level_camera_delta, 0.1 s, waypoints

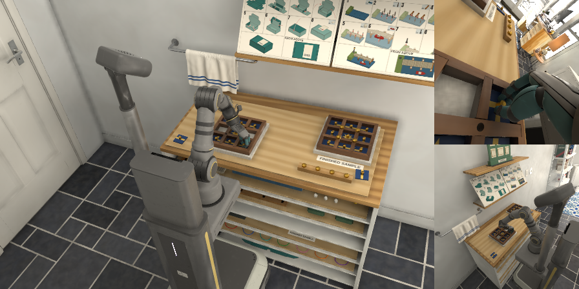R -12 1293 1366, -1 100 1, 62 2 -79, 8, tips 13 27 105, 18 48 105, 3 47 106. Base. Camera 1341, -7 68 73, 99 11 0

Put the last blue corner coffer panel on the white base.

R500499500500500500505t500498500i500503500m500503500 B500501500
